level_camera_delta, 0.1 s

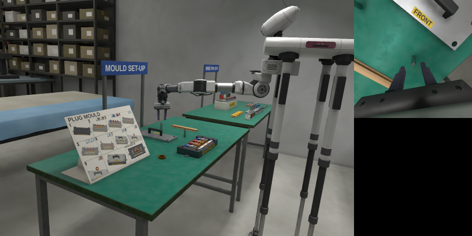R -91 428 1851, 1 100 0, -94 1 -33, 40. Base. Camera 523, 1 22 98, 100 -6 0

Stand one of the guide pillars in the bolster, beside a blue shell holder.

R499505499500500500500 B500500500
